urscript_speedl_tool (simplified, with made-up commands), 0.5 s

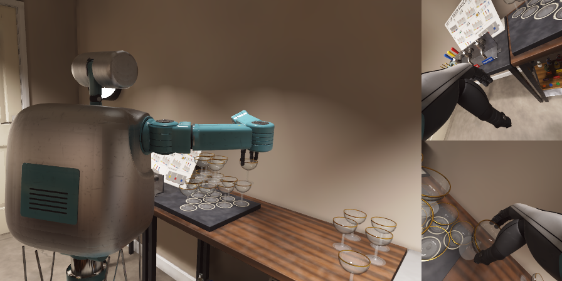R 184 305 1307, 0 100 0, 61 0 79, 74, tips 15 3 125, 21 91 126, 4 92 125. L -417 463 1247, 0 100 0, -22 0 -97, 88, tips 15 5 124, 21 -98 125, 4 -98 125. Base. Camera 555, 1 16 99, 100 -4 0

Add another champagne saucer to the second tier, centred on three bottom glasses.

right: speedl(in_tool([0.132, 0.020, 0.009, 0.00, 0.00, -0.14]), a=5)
right: rq_move(98)
right: set_thumb([0.000, 0.000, 0.000])
right: set_index([0.000, 0.000, 0.000])
right: set_middle([0.000, 0.000, 0.000])
left: speedl(in_tool([0.000, 0.000, 0.000, 0.00, 0.00, 0.00]), a=5)
left: rq_move(21)
left: set_thumb([0.000, 0.000, 0.000])
left: set_index([0.000, 0.000, 0.000])
left: set_middle([0.000, 0.000, 0.000])
set_base([0.000, 0.000, 0.000])
